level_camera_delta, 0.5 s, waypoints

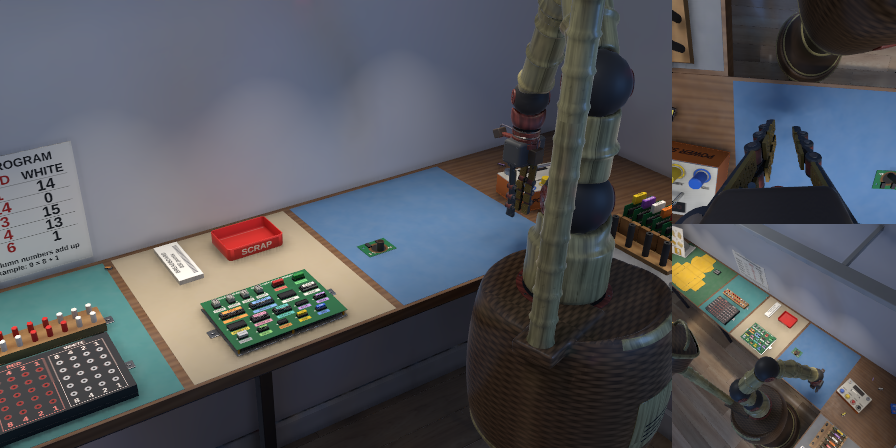R 425 889 1663, -2 100 0, -79 -2 -61, 27. Base. Camera 990, -1 49 87, 100 1 0

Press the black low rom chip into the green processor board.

R668506608500548498500
